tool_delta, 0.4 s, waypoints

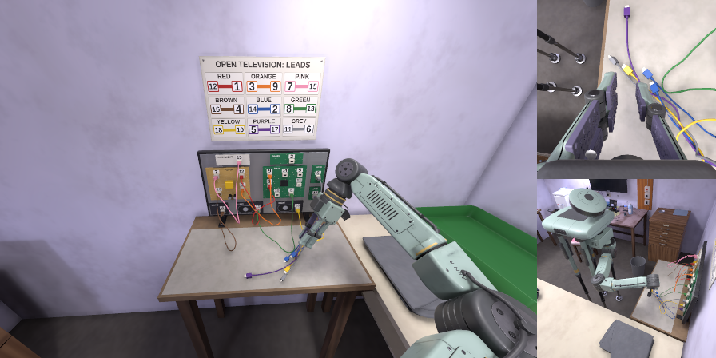R 119 427 426, -49 86 -17, -15 11 98, 22. Base. Head -3 27. Camera 561, 0 45 89, 100 0 0

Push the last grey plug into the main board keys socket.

R521484565546502445500 B500500500
